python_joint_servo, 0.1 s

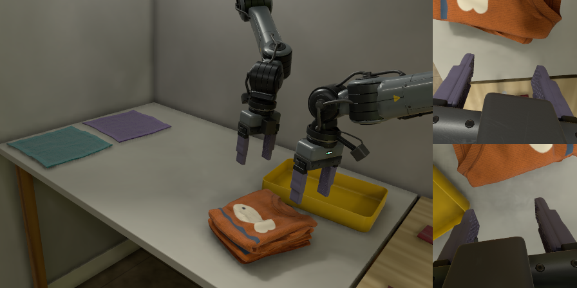R joints -27 28 -57 109 32 -68 -56, 99 -109 167, 5 0 -100, 100 -5 5, 73. L joints -7 36 -73 109 -1 -72 -15, 111 96 168, 5 0 -100, -100 5 -5, 75. Torso joints 761. Base. Camera 748 590 612, -55 -73 -40, -81 58 6
right.servo_j([-0.473, 0.481, -0.991, 1.904, 0.557, -1.184, -0.986])
right.gripper.move(0.073)
left.servo_j([-0.122, 0.629, -1.272, 1.908, -0.017, -1.257, -0.270])
left.gripper.move(0.075)
torso.move(0.761)
base.move(0.000, 0.000, 0.000)

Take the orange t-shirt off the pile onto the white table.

right.servo_j([-0.443, 0.471, -1.127, 1.817, 0.692, -1.086, -0.988])
right.gripper.move(0.061)
left.servo_j([0.020, 0.611, -1.577, 1.837, 0.227, -1.211, -0.255])
left.gripper.move(0.061)
